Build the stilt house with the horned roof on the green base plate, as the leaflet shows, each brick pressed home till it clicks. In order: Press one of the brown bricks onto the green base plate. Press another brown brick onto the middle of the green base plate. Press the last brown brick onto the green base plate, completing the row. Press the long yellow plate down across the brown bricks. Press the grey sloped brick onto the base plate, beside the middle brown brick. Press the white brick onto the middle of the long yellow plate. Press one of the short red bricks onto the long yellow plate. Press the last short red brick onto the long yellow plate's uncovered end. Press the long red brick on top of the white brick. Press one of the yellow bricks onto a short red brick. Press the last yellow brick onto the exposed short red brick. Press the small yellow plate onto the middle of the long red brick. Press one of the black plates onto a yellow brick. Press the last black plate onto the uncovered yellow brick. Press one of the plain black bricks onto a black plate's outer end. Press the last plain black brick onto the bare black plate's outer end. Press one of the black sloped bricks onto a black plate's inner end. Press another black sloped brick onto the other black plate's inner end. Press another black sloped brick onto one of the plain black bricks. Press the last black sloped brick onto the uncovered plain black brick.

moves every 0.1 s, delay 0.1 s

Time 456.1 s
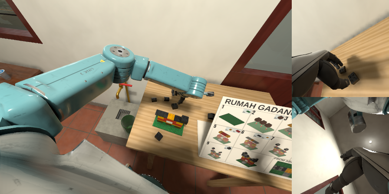C552 R589539269524462589432428488096t515488623i521606624m504606625e562607176 L543624349500600500518500402046t515483624i521422626m504422625e478553327 E529552

L501503500
L501514500
L501527499e506512494
L501533499500501500500
L501531499t500497501i500503500m500503500
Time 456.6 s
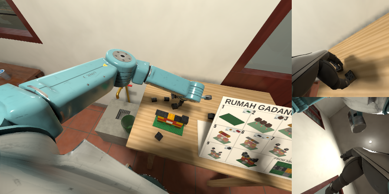C552 R589539269524462589432428488096t515488623i521606624m504606625e562607176 L543632348500600500518500402046t515483624i521422626m504422625e479556326 E529552

L500524499t501497500i500502500m500501500
L500517499t501490499i500506499m500503499
L500509500t500498500i500502500m500501500
Lt500493499i500505499m500503499
Lt500503500i500499500m500501500
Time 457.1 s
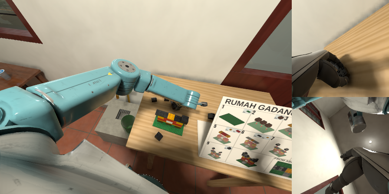C552 R589539269524462589432428488096t515488623i521606624m504606625e562607176 L543641348500600500517500401036t515477624i521427625m504425625e481563322 E529552

Lt500500501i500502500m500502500
Lt500498501i500503501m500504501
hold
Lt500495500i500505500m500505500
Lt500499500i500502500m500502500
Lt500492498i500506498m500502499
Lt501485495i499510497m500504498
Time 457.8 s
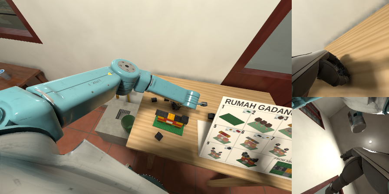C552 R589539269524462589432428488096t515488623i521606624m504606625e562607176 L543641348500600500517500401029t515475625i521431626m504431626e481563322 E529552

Lt501481495i499512497m500505498
Lt502482495
Lt502481495i500512497
Li500513496m500505498
Lt502482495
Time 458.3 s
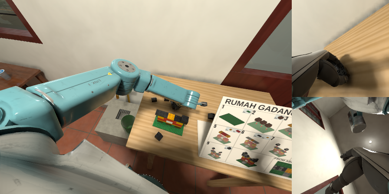C552 R589539269524462589432428488096t515488623i521606624m504606625e562607176 L543641348500600500517500401027t515473624i521432625m504431625e481563322 E529552

hold
L500498500t502480494i499514496m500506498
L500488500500502500500t503476492i499516495m500507498
L499476499500504500500t503475492
L495465496500508500500e485476516
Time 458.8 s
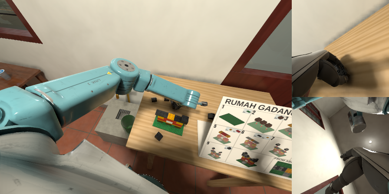C552 R589539269524462589432428488096t515488623i521606624m504606625e562607176 L543639348500600500516500401026t515473624i521432625m504431625e480562323 E529552

L489460492500512500500e477471519
L482461486500514500500e470471519
L476465481500514500500
L471472477500514501500
L468478474499515501500
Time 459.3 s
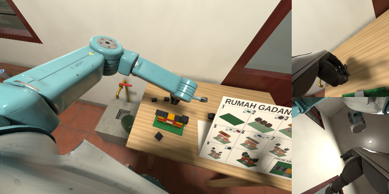C552 R589538269524462589432428488096t515488623i521606624m504606625e562607176 L535618341501600501493501400026t515473624i521432625m504431625e463546333 E529552

L465485473499515500500e463486507
L465491473499514500500e466489504
L472501478499511501500
L481509484500508501500
L490508492
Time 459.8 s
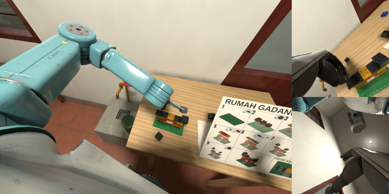C552 R589539269524462589432428488096t515488623i521606624m504606625e562607176 L518614329500600500469500405026t515473624i521432625m504431625e448543336 E529552

L497504497499501500500
hold
hold
L500504501
L500509501500500501500
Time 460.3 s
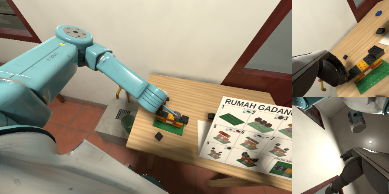C552 R589539269524462589432428488096t515488623i521606624m504606625e562607176 L517615327500600500467500406026t515473624i521432625m504431625e446544336 E529552

L500511501
L500510501
L500508500
L500505500
hold
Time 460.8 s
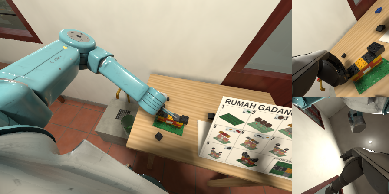C552 R589539269524462589432428488096t515488623i521606624m504606625e562607176 L517620327500600500467499406026t515473624i521432625m504431625e447547335 E529552

hold
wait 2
L500501499501500499500
hold
L500500500500500500500
hold
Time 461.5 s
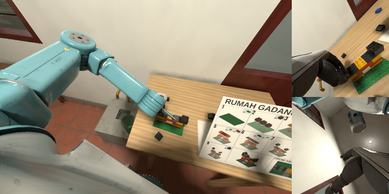C552 R589539269524462589432428488096t515488623i521606624m504606625e562607176 L517621327500600500467500406026t515473624i521432625m504431625e447547335 E529552

hold
L500501500
L500503500
L500506500
L500507500
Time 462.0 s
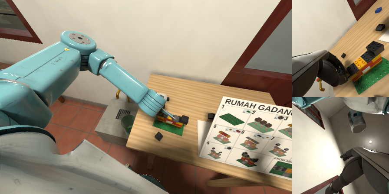C552 R589539269524462589432428488096t515488623i521606624m504606625e562607176 L517621327500600500467500406026t515473624i521432625m504431625e447548335 E529552

L500508500
L499508500
L499507500
L499507500
hold
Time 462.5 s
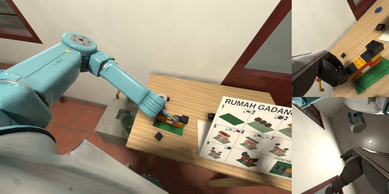C552 R589539269524462589432428488096t515488623i521606624m504606625e562607177 L517623328500600501467501406026t515473624i521433625m504432625e448549335 E529552

hold
L500500500t502487497i500508498m500504499
L499499500t501500500i500500501m500501500
Lt500501500i500499500m500499500
Lt500501500i500499500m500498500
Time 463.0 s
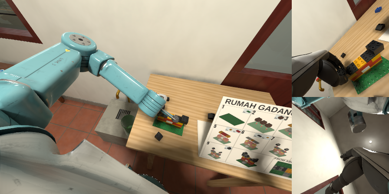C552 R589539269524462589432428488096t515488623i521606624m504606625e562607176 L517622327500600500467500406029t515475624i521431626m504431625e447548335 E529552

L500500500t500501500i500498500m500498500
L500497500t500502500i500498500m500497500
L497485500500503500500t500509500i500492500m500493500
L493472500500507500500i500493500m500495500
L488461500500512500500t500506500e472471501
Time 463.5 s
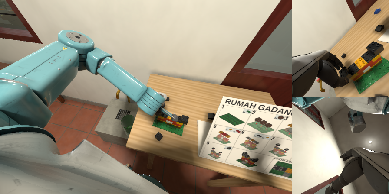C552 R589539269524462589432428488096t515488623i521606624m504606625e562607176 L516618327500600500464500407040t515480625i521426626m504425625e446547335 E529552

L483457501500516500500m500499500e462466498
L479456504500518500500
L477457508500519500500
L475462517500519500500
L475471525500519501500
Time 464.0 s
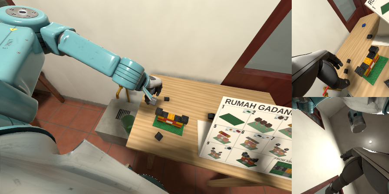C552 R589539269524462589432428488096t515488623i521606624m504606625e562607176 L506596330500600501437501422046t515484624i521423626m504423625e424532333 E529552

L480490534500519501500
L487510539500519500500
L495526539500519500500e496506498
L503535535500519500500
L510539529501519500500
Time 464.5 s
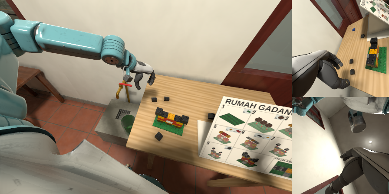C552 R588538269524462589432428488096t515488623i521606624m504606625e562607176 L499597348500600500415500448046t515484624i521423626m504423625e407530325 E529552

L515541524501519500500
L519541520501519500500
L523540517501518500500
L523536512501516500500
L521528507500514500500
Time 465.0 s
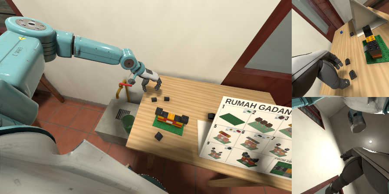C552 R588538269524462589432428488096t515488623i521606624m504606625e562607176 L508619359500600500402500479046t515484624i521423626m504423625e422538332 E529552

L513516503500509500500
hold
hold
hold
hold
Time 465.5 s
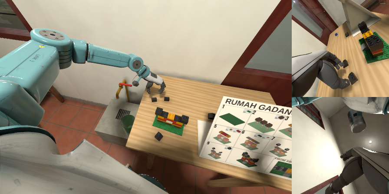C552 R588538269524462589432428488096t515488623i521606624m504606625e562607176 L513624360500600500401500489046t515484624i521423626m504423625e430545334 E529552

hold
L500514500
L500528500500499500500e508513499
L500534500
L500531500t501496500i500503500m500503500
L500525499m500501500
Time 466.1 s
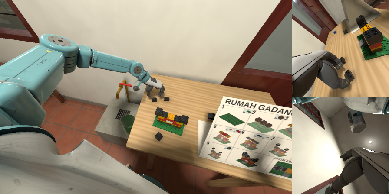C552 R588538269524462589432428488096t515488623i521606624m504606625e562607176 L513634361500600500401500489046t515484624i521423626m504423625e433550333 E529552

L500517500t501490499i500507499m500503500
L500508500t500499500i500502500m500501500
Lt500494499i500505499m500503500
Lt500503500i500499500m500501500
Lt500499500i500502500m500502500
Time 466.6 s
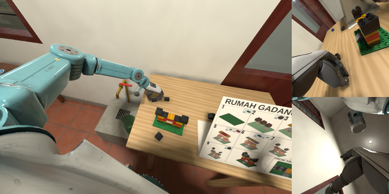C552 R589538269524462589432428488096t515488623i521606624m504606625e562607176 L513642361500600500401500488034t515476624i521429625m504427625e435556333 E529552

Lt500497500i500503500m500505500
Lt500496500i500504500
Li500504500m500505500
Li500501500m501500500
Lt500491498i500505499m500502499
Lt501483495i500509497m500504498
